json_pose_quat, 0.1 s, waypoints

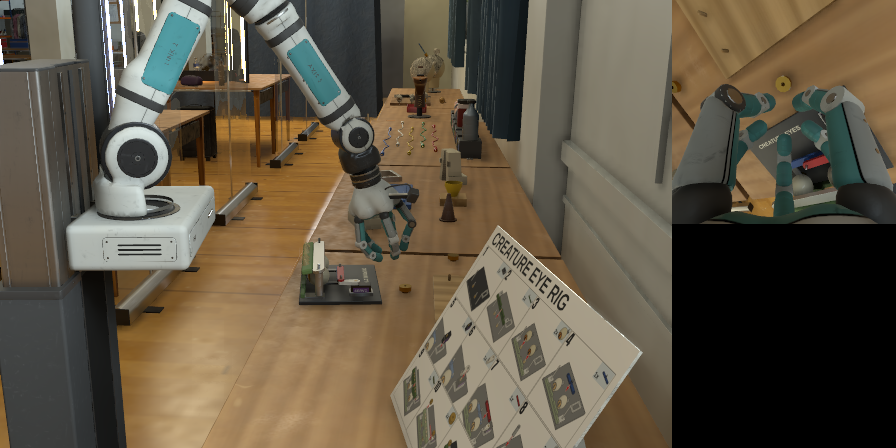R 524 151 96, 30 10 -95, -95 6 -30, 41, tips 0 -28 146, 27 -9 146, 17 23 146, -16 23 146, -27 -9 146. Base. Camera 401 -1312 551, 1 96 -26, 100 -1 0
{"arm": {"position": [0.524, 0.151, 0.096], "rotation": [0.146, -0.684, 0.711, -0.069], "gripper": 0.041, "thumb": [0.000, -0.028, 0.146], "index": [0.027, -0.009, 0.146], "middle": [0.017, 0.023, 0.146], "ring": [-0.016, 0.023, 0.146], "little": [-0.027, -0.009, 0.146]}, "base": [0.000, 0.000, 0.000]}

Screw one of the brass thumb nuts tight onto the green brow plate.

{"arm": {"position": [0.542, 0.150, 0.073], "rotation": [0.140, -0.683, 0.713, -0.071], "gripper": 0.042, "thumb": [0.000, -0.029, 0.146], "index": [0.028, -0.009, 0.146], "middle": [0.018, 0.024, 0.146], "ring": [-0.017, 0.024, 0.146], "little": [-0.028, -0.009, 0.146]}}
